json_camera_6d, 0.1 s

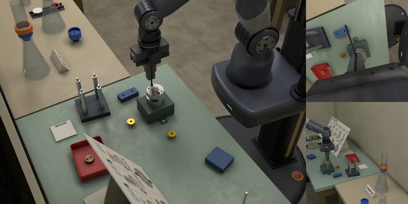R -8 -86 1291, 2 70 71, 89 -34 31, 3. Base. Camera 1009, -2 -70 -72
{"arm": {"position": [-0.008, -0.086, 1.291], "rotation": [-0.459, -0.626, 0.631, 0.888, -0.341, 0.308], "gripper": 0.003}, "base": [0.000, 0.000, 0.000]}

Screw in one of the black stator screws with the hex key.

{"arm": {"position": [-0.010, -0.084, 1.290], "rotation": [-0.827, -0.389, 0.406, 0.562, -0.596, 0.574], "gripper": 0.000}, "base": [0.000, 0.000, 0.000]}
